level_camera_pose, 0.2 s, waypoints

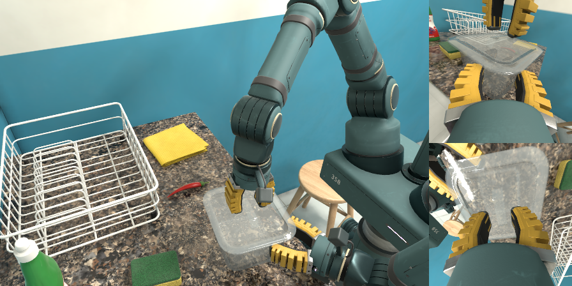R 68 485 449, 0 100 0, -95 0 -30, 36. L 138 547 406, -83 7 56, 56 0 83, 51. Camera 620, 0 60 80, 100 0 0
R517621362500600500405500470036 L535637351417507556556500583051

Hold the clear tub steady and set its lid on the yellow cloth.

R517624363500600500405500469035 L534636352417507556556500583050
